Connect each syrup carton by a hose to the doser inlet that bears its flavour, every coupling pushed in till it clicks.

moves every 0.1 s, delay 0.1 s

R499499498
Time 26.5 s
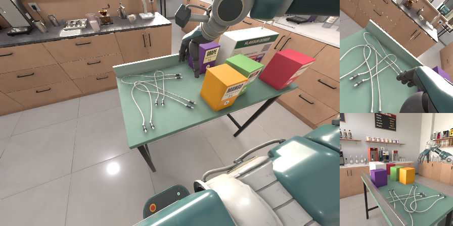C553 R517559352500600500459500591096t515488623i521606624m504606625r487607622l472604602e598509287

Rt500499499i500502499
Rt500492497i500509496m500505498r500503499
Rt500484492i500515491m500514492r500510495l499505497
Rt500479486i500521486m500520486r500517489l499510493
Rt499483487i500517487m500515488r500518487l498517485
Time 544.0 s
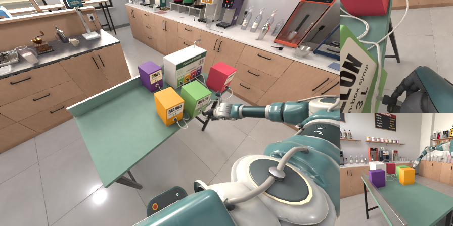C553 R561662372438573530577547544002t516535624i516558626m507546563r490543556l478542551e609563295

R497499502t506530487
hold
hold
R499499499
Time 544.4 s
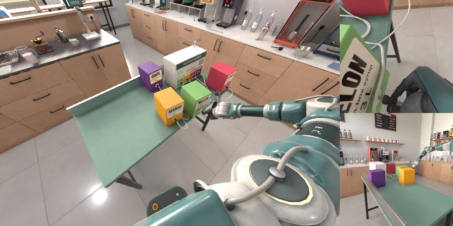C553 R560662373438573530577547544002t517535624i516558626m507546563r490543556l478542551e608563296

hold
hold
hold
R500500501500495500500t504529488i506470485
R500501503500491500500
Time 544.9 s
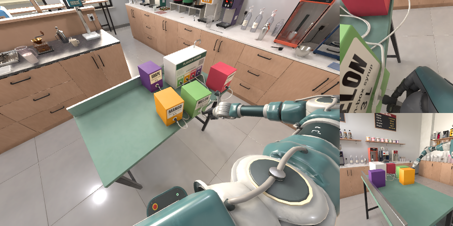C553 R560662373438573530577547544002t517535624i516558626m507546563r490543556l478542551e608563296

R497500505t503527488i505471486
R493498507501497500500e495500509
R491497507e495500508
R490497508t505526489i505471486
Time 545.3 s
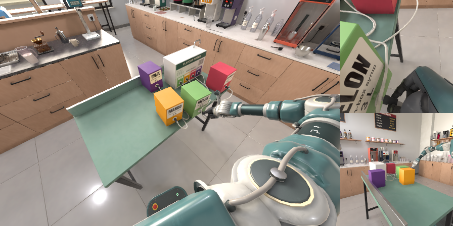C553 R559662375436573525573546550002t515535624i516558626m507546562r490543556l478542551e607563298

R490498506500500501500t507525490
Ri505471486
R491498505
hold
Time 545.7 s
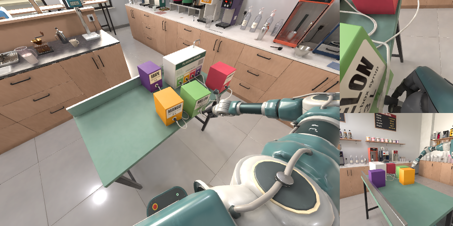C553 R558662376436573524573547550002t514535624i516558626m507546562r490543556l478542551e606563299

hold
R496499499t503513496i502485495
R499499495t499500500i500499500
R500500494498497499500t500499500i500501500
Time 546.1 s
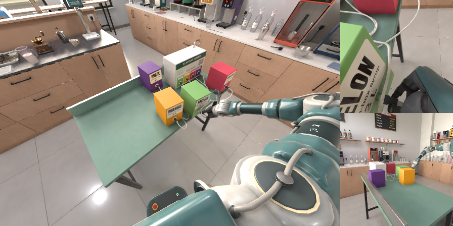C553 R559661376436573525573547550002t515535624i516559626m507546562r490543556l478542551e606563298

R501500494496494497500t499500500i500499500
R502500494494492496500t499500499i500499499
R503499493494492496500t499499499i500500499
R502499495496495497500t500496500i500503499
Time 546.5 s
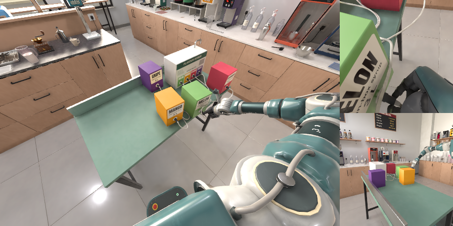C553 R560662373437577515570547553005t515533624i515561627m507546562r490543556l478542551e607562297

Rt500496500i500504499
R499499498t500498501m500500501r500500501l500500501
Ri499501500m500498504r500500503l500498504
R499499498500499500500i500499500m500498508r500499504l500499503
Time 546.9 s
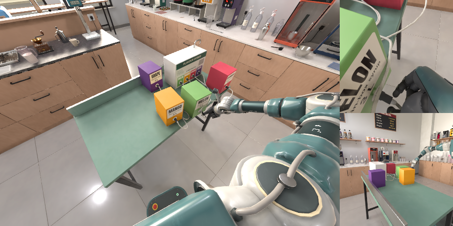C553 R560662372439578511570547554010t514530624i515565625m507545563r490542556l478542551e607562297

R499499498500498500500t501501500m500499504r500498507l500499504
R499500497500498499500m500498504
R499500497500498499500i500499500m499499504r500500504l501498504
Rr500500502
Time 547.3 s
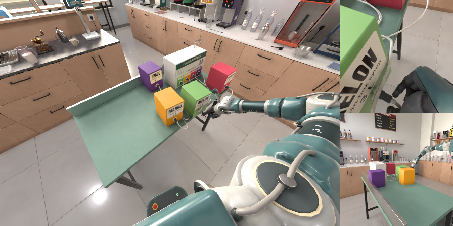C553 R560662372439579509569547556008t515531624i515564625m507543569r490540563l478541556e607562297

Rr500500502l501499503
Rt500503500i500497500m500501503
Rt500505500i500495500l500500502
Ri501494500l500500501
Rt500505500i501494500
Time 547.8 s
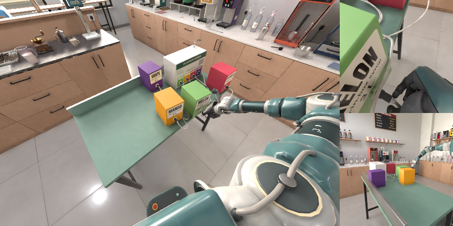C553 R560662372439579509568547556004t515533624i515561626m506543574r490541566l479539559e607562297

Rt500504500
Rt500504500i500499499
Rt500506498i501492497m500500499
Rt502519493i504479492m500500497r500500498l500501498
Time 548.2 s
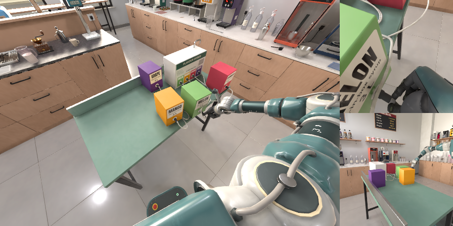C553 R560662372439579509568547556000t515536625i516558626m506543575r490541566l479539560e607562297

Rt503527487i506470486r500500497l501500497
R499498499500500500500t502524490i503473488m500500497l501501497
Rt500526488i499471486m500500497r500500497l501501497
Rt503528486i505468483m500500497r500500497
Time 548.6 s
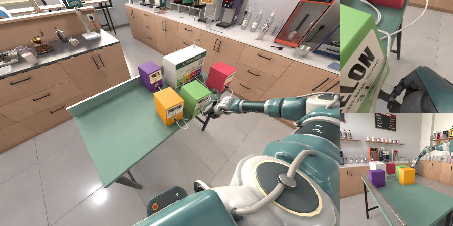C553 R560662372439579509568547556000t516539624i518557626m506543572r490541563l479539557e607562297

Rt504530485i506467482m500500497l500500498
Rm500500497r500500497l500500498
Ri507467482m500500497l500500498
R498499499t504533483i507464480m500500497r500501497l500501498
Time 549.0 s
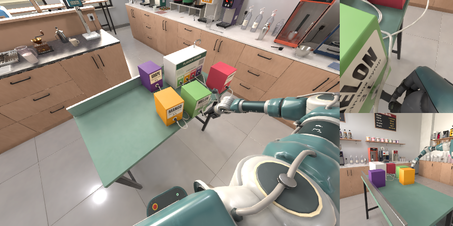C553 R560662372439579509568547556000t515540624i516557626m506543568r491541560l479540554e607562297

R495497502t505535481i508462478m500500497l500501498
R492494506t505535480i508461477r499501498
Rm500501498l500501498
R493495505
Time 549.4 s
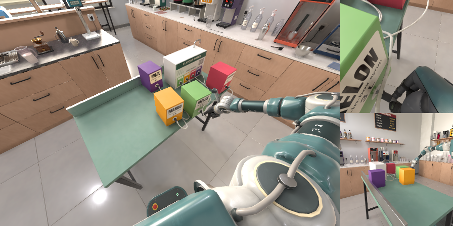C553 R560662372440579508569547555000t514540623i516557626m506543564r490541557l479541552e607562298

Rr500501499
hold
R493497504
R490498510
R487498516501498501500
